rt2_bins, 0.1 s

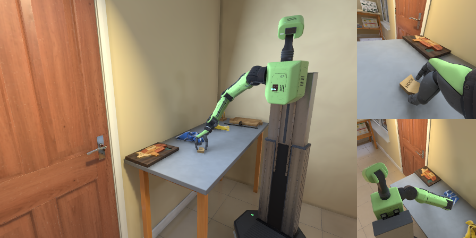R 319 -418 902, 24 31 -92, 80 -60 0, 31, tips 15 15 125, 15 79 125, 6 44 74, -10 40 66. Base. Camera 1259 444 1420, -63 -75 -23, -76 65 -2

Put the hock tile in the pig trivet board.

0 128 128 128 127 128 128 210 128 126 128 128 131 128 128 128 128 128 128 128 128 128 128
